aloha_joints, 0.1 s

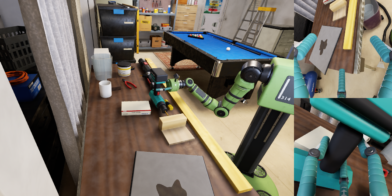R joints -7 8 87 115 67 -50 74, 235 -688 120, 75 -66 0, -33 -37 87, 57. L joints 76 30 -43 80 -61 90 -62, 496 32 280, -19 -85 -49, -92 33 -22, 102. Torso joints 632. Camera 1042 -301 581, -75 -41 -52, -51 86 5
[1.321, 0.530, -0.743, 1.403, -1.059, 1.562, -1.082, 1.00, -0.128, 0.148, 1.522, 2.011, 1.169, -0.876, 1.293, 0.56, 0.632]

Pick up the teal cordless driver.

[1.316, 0.538, -0.738, 1.410, -1.055, 1.563, -1.084, 1.00, -0.128, 0.123, 1.521, 1.996, 1.203, -0.857, 1.258, 0.32, 0.633]
